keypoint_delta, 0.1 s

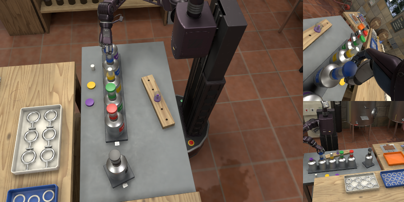R -191 995 929, -13 99 -1, 12 0 -99, 42, tips 13 10 105, 20 65 105, 5 64 105, -8 34 48, -18 34 43. Base. Camera 1250, 3 85 53, 100 -4 0

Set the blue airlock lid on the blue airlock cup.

R491503500518501485515501514t501522496i499489498m500489497r500500501l500500500 B500500500
